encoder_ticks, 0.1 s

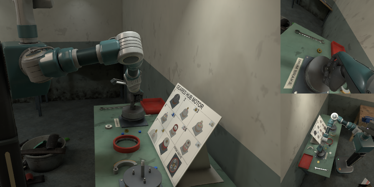R joints 106 31 -132 103 76 -20 30, 541 -12 90, 0 0 -100, 62 79 0, 4, tips 18 34 105, 18 61 107, 7 45 62, -10 43 56, -22 42 51. Torso joints 737. Base. Camera -41 -1104 585, 47 82 -32, 87 -50 1
3258,2403,544,3218,2913,1824,2391,4,18,34,105,18,61,107,7,45,62,-10,43,56,-22,42,51,737,0,0,2048

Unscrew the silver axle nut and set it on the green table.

3230,2423,586,3180,3160,1809,2046,0,18,39,103,19,53,103,7,45,63,-10,44,56,-21,41,52,734,0,0,2048
